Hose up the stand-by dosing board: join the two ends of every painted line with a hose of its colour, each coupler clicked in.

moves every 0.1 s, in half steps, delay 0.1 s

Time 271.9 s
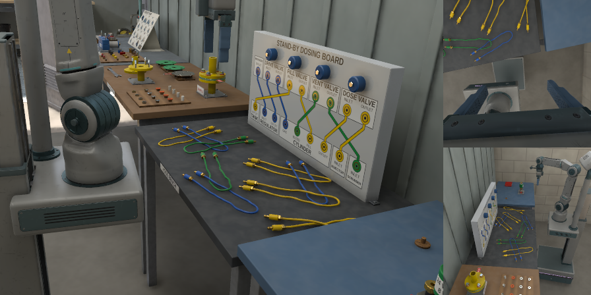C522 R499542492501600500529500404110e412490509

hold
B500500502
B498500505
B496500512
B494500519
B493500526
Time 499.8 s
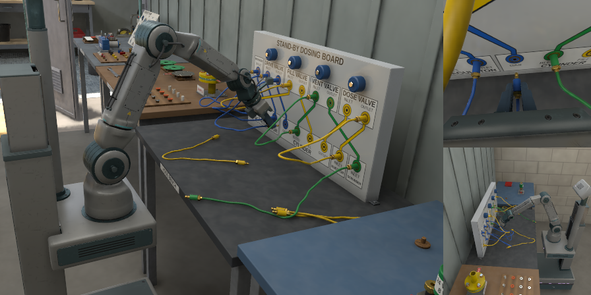C522 R552627626558577526541500409014e455545562

hold
hold
hold
hold
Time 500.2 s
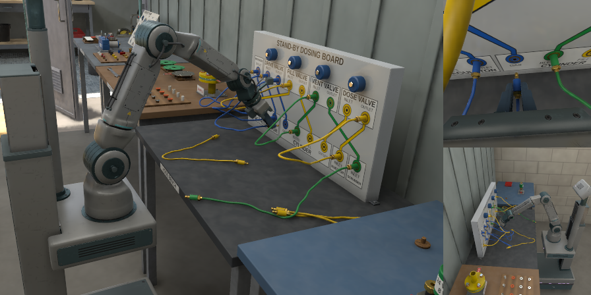C522 R552627626558577526541500409014e455545562

hold
hold
hold
hold
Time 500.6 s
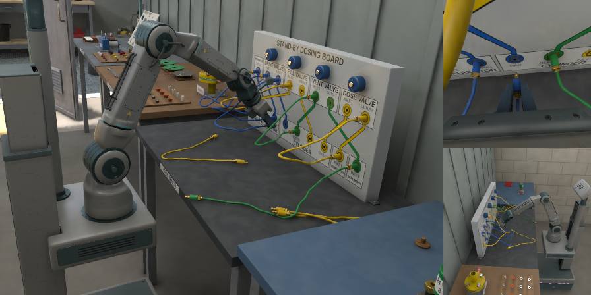C522 R552627626558577526541500409014e455545562

hold
hold
hold
R516498509501498496500
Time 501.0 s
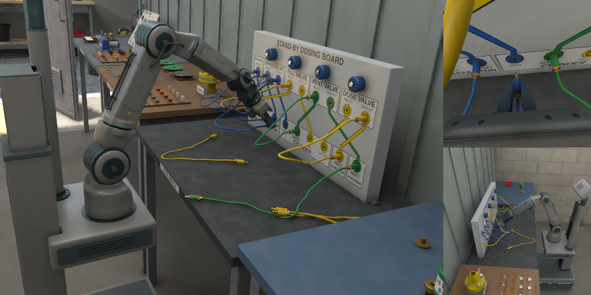C522 R552627626558577527541500409014e455545562

R534498518503496493500
R538500519503496493500
R533500514
R529498513502500498500
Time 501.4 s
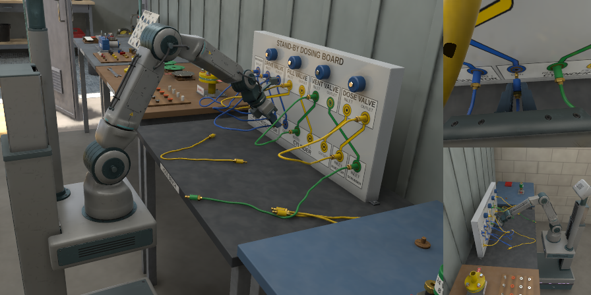C522 R558627629560574529543500410014e458546563

R531500515503500495500
R532500517505500493500
R536500518504500491500
R534500518
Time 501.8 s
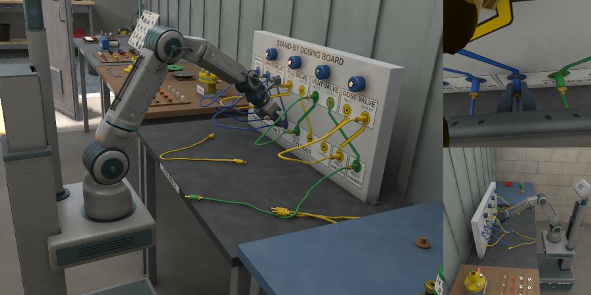C522 R562627630562573529543500410014e461549565

R523498512
R507498505502498498500
R491498498500498502500
hold
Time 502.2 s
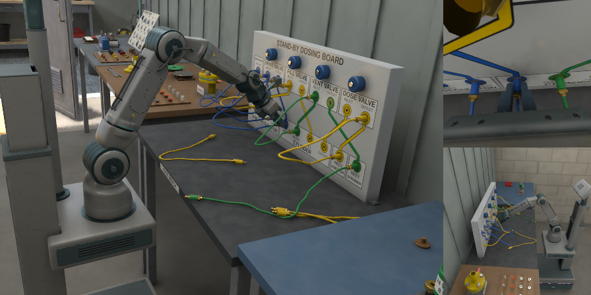C522 R562627630562573529543500410014e462549566

R496500499498500502500
R498500498498500502500
hold
R496500501
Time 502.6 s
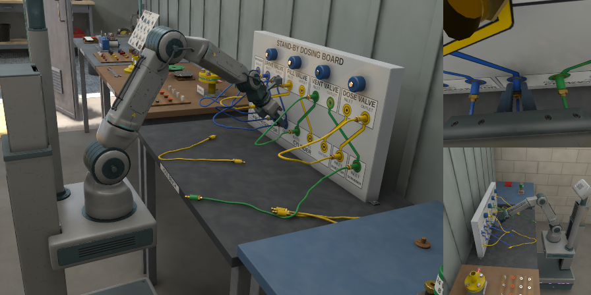C522 R562627630561574529543500410014e462549565

hold
hold
hold
hold
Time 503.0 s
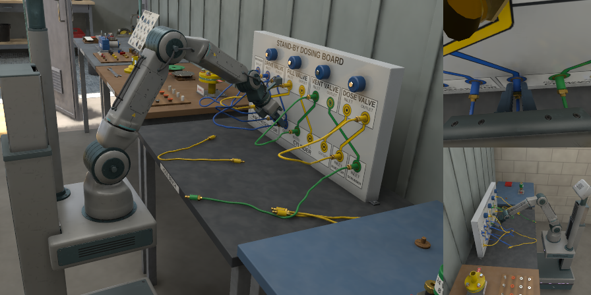C522 R562627630561574529543500410014e462549565

hold
hold
hold
hold
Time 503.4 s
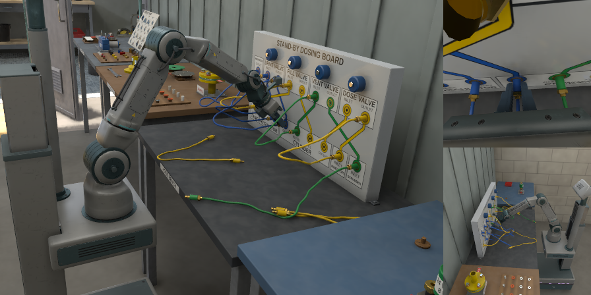C522 R562627630561574529543500410014e462549565

hold
hold
R496500499
hold
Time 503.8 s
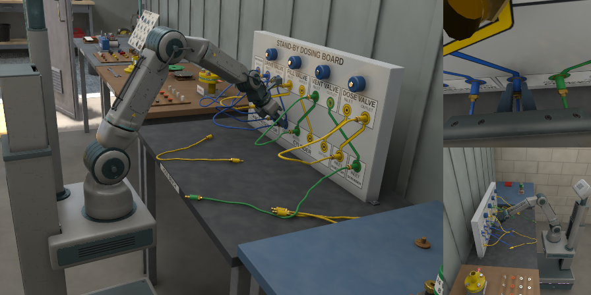C522 R562627630561574529543500410014e462549565

hold
hold
hold
hold
